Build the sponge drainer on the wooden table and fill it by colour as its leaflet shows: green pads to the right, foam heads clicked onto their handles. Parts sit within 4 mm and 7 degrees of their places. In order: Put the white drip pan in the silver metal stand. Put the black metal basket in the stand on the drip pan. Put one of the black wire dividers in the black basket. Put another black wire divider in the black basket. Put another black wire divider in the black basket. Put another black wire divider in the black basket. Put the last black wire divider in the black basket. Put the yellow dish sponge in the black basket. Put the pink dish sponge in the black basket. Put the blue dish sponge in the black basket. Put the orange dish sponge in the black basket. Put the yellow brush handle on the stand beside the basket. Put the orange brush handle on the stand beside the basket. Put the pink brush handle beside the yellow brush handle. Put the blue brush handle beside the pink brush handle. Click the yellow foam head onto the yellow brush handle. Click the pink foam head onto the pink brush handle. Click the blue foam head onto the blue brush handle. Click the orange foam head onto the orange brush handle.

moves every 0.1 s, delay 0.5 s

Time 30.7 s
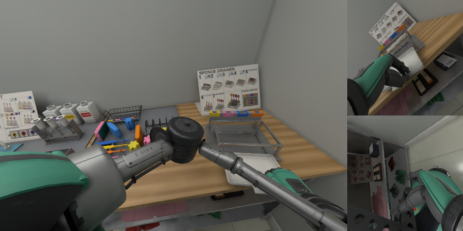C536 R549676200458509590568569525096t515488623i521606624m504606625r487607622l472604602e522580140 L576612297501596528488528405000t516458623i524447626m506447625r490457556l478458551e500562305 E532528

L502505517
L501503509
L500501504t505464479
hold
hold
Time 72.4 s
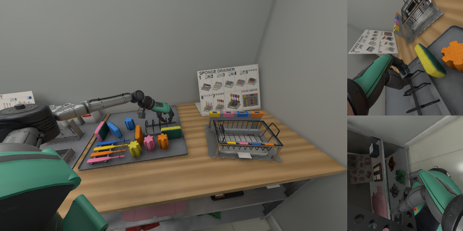C536 R550676200458509590568569525096t515488623i521606624m504606625r487607622l472604602e522580140 L483604384507597524401510488008t515465625i524442626m506441625r490460566l479461559e404542309 E532528

Lt505465482i495516492m499515491r500500497l500500497
Lt507455472i494522488m498520488
Lt507457473r500500497
L500496500i496523488m495520488r500500497l501499498
L500491500i495523488l501499498
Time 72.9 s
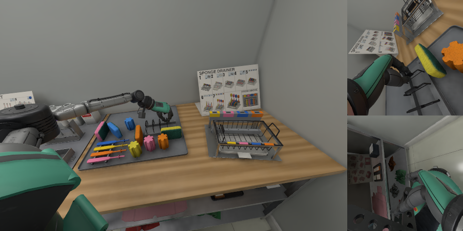C536 R550676200458509590568569525096t515488623i521606624m504606625r487607622l472604602e522580140 L483604384507597524401510488001t515462625i524447626m506445625r490460566l479461559e404542309 E532528

L500483500m497521487r500500497l501499498
L500476500l500500498e498492499
L500465500r500499497l500500498
L501454500500501500500
L507447496r500499498l500499498
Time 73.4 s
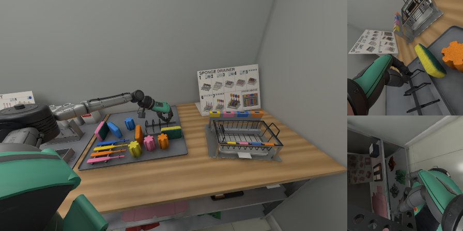C536 R549676200458509590568569525096t515488623i521606624m504606625r487607622l472604602e522580140 L483602384507597524401510488000t515459624i524447626m507445625r490460561l479460555e403542308 E532528

L518445492500503500500
L533453485500504500500
L548468478499505500500r499499499
L557482474499505501500e521490516
L560490473500505500500
